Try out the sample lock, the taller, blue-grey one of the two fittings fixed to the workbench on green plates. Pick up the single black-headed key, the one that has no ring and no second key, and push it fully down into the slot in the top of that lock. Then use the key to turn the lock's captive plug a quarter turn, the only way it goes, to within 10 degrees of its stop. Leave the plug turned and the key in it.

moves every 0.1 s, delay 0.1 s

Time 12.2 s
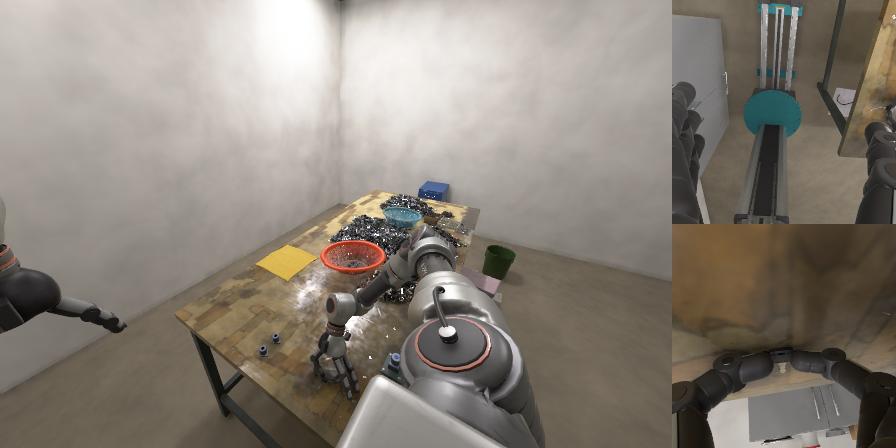C527 R492693366481586453583489446011t500483629i523597633m500512631r477597633e555579374 L400581305500600500554500584126t500576645i523426647m500426647r477426647e386535224

R500494500t500514491m500477484r500493504
R500490500t500511493i500493504m500482488r500493504
R500487500t500510494i500493504m500484490r500493504
R499485499t500508496i500493504m500487493r500494504
R499487500i500494504r500494503
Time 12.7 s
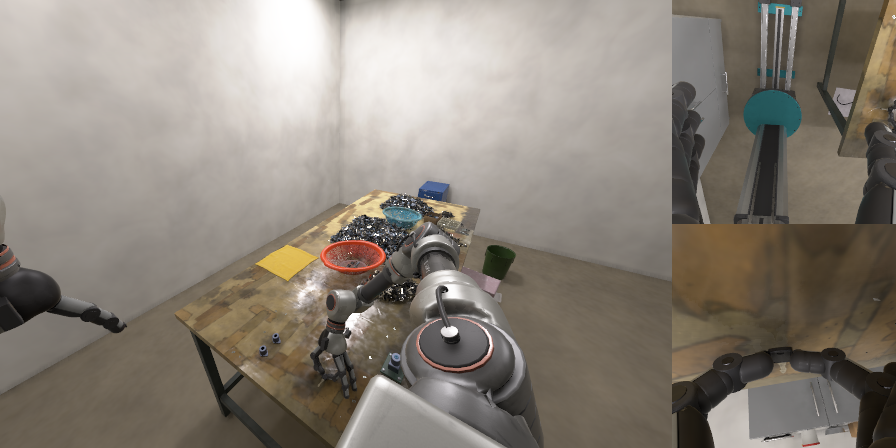C527 R492689366481586453583489446011t500483629i523588639m500512631r477587640e557577374 L400581305500600500554500584126t500576645i523426647m500426647r477426647e386535223

Ri500494503r500494503
Rt500508495i500494503r500494503
R500500500
hold
R502495500502500499500
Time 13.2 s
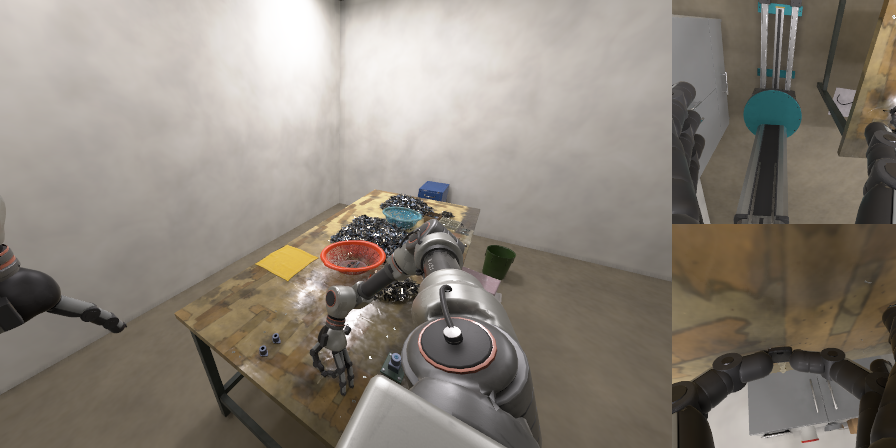C527 R492685366481586453583489446011t500483630i523579644m500512631r477578645e559576374 L400581305500600500554500584126t500576645i523426647m500426647r477426647e386535223

R504487500506500497500
R507479500509500494500
R511474500513500492500t500509495i500499501m500486492
R515473501515499491500t500510494m500484490
R518475502515499490500t500512493m500482488
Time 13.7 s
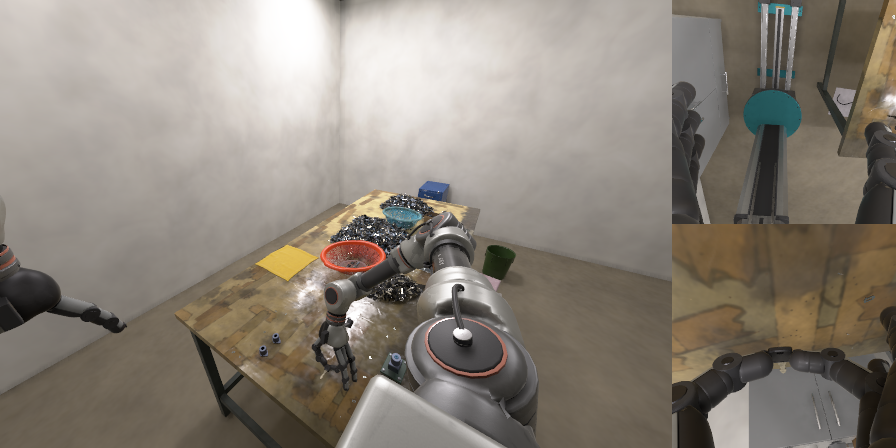C527 R496677366487593466582491444011t500483630i523579645m500512631r477577645e565570372 L400581305500600500554500584126t500576645i523426647m500426647r477426647e386535223

R521478502515499490500t500513491m500480486
R522481502516499490500t500515490m500478484
R524483503516499489500t500516489m500476482
R525485503516499489500m500476483
R526488503516499489500
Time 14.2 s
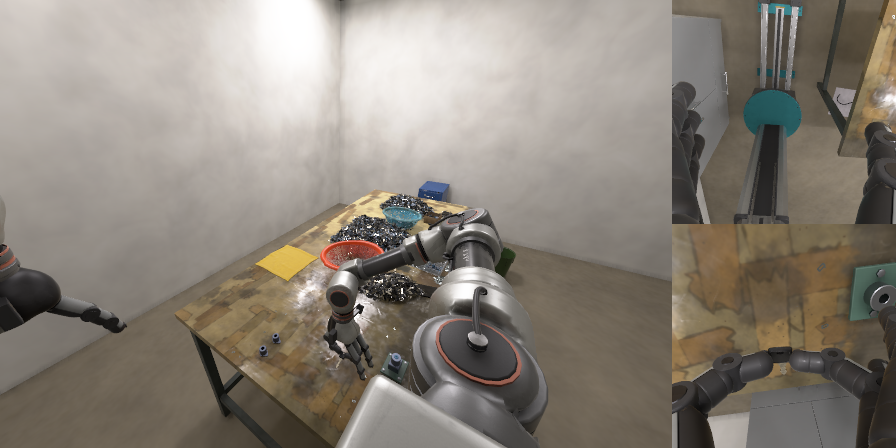C527 R507666368504600495582494443011t500483630i523578645m500512631r477577645e576565368 L400581305500600500554500584126t500576645i523426647m500426647r477426647e386535223

R527491503516499489500
R528493503515500490500
R528494503515500490500
R528496503516499489500
R528498502516499489500
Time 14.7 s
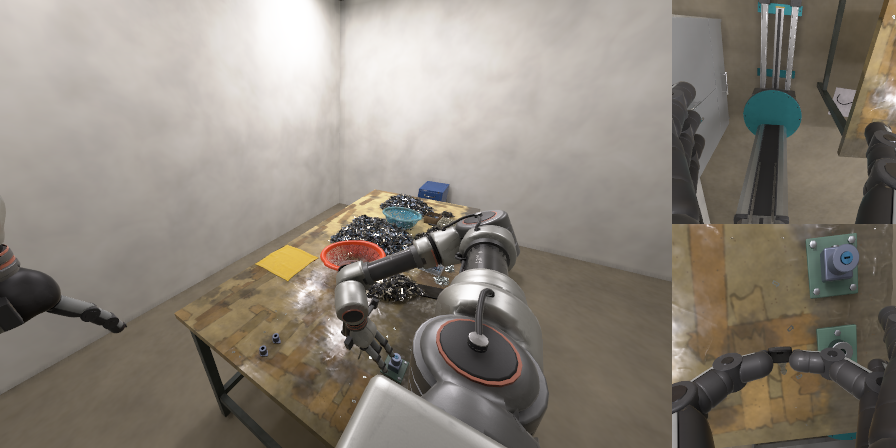C527 R522661370521595524582496442011t500483630i523578645m500511631r477577645e582564364 L400581305500600500554500584126t500576645i523426647m500426647r477426647e386535223

R527500502516499489500
R526501503516499489500
R525503502515499489500
R524504502515499489500
R522506502516499489500
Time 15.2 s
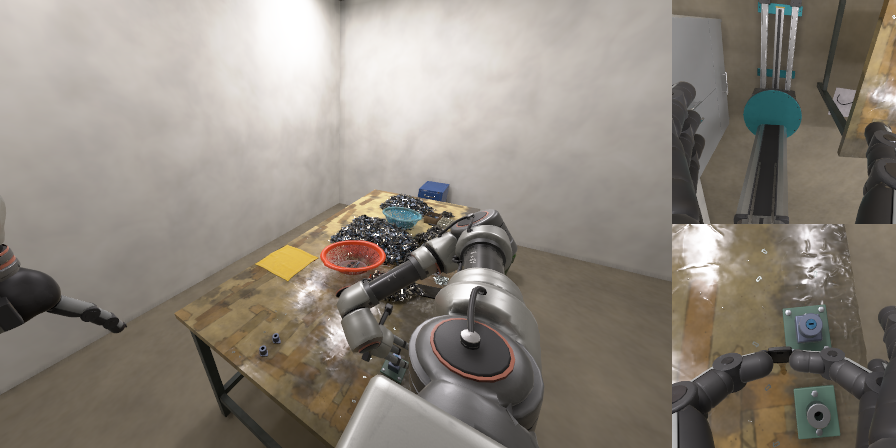C527 R537660373537578550582498443011t500483630i523578645m500511631r477577645e580565366 L400581305500600500554500584126t500576645i523426647m500426647r477426647e386535223

R520507501516499489500
R517507501514499490500
R513506501512499492500e469514511
R509505500509500494500
R506504500506500495500t500515490m500479485
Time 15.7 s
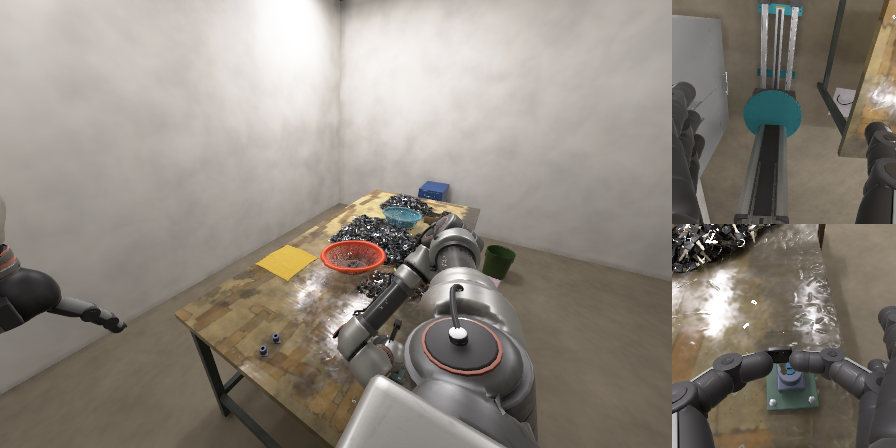C527 R547663374547555569583500444011t500483630i523578645m500511631r477577645e566572372 L400581305500600500554500584126t500576645i523426647m500426647r477426647e386535223

R504503500t500514490i500499500m500480486
R502502500501500498500t500511493i500498500m500485491r500498501
Rt500509494m500488493
Rr500499500
Ri500501500r500501500
